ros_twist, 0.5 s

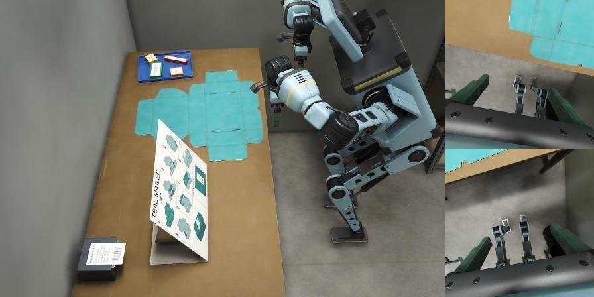R 342 -130 146, 0 0 -100, 0 -100 0, 110. L 471 213 194, 0 0 -100, 0 -100 0, 110. Base. Camera 620 1432 1323, 3 -68 -74, -100 -1 -4

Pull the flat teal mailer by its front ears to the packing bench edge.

right_twist: {linear: {x: 0.000, y: 0.000, z: 0.000}, angular: {x: 0.00, y: 0.00, z: 0.00}}
right_gripper: {position: 0.110}
left_twist: {linear: {x: 0.000, y: 0.000, z: 0.000}, angular: {x: 0.00, y: 0.00, z: 0.00}}
left_gripper: {position: 0.110}
cmd_vel: {linear: {x: 0.004, y: -0.038}, angular: {z: 0.055}}
